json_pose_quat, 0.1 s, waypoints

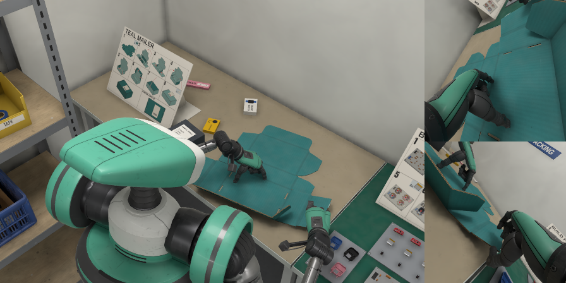R 461 -342 42, 54 1 -84, 77 39 51, 27, tips 15 18 106, 16 76 108, 6 44 74, -10 40 66, -21 39 60. L 564 -78 14, 2 0 -100, -54 84 -1, 66, tips 16 10 124, 14 -100 125, 6 -43 75, -10 -40 67, -22 -39 59. Base. Camera -482 -426 1269, 64 31 -70, 44 -90 0
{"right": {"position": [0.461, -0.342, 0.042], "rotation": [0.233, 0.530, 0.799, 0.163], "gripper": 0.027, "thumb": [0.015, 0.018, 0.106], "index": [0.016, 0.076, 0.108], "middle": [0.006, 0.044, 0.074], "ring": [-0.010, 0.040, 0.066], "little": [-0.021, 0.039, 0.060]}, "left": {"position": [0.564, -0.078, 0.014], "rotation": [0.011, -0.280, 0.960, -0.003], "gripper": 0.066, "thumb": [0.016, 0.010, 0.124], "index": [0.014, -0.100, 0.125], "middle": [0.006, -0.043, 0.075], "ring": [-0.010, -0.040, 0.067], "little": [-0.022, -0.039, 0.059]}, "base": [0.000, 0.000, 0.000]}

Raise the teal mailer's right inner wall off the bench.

{"right": {"position": [0.468, -0.322, 0.080], "rotation": [0.227, 0.530, 0.801, 0.163], "gripper": 0.026, "thumb": [0.015, 0.019, 0.106], "index": [0.016, 0.076, 0.107]}, "left": {"position": [0.563, -0.077, 0.002], "rotation": [0.008, -0.278, 0.961, -0.003], "gripper": 0.052, "thumb": [0.016, -0.003, 0.127], "index": [0.017, -0.089, 0.127], "middle": [0.006, -0.043, 0.074], "ring": [-0.010, -0.040, 0.066], "little": [-0.021, -0.039, 0.060]}, "base": [0.000, 0.000, 0.001]}
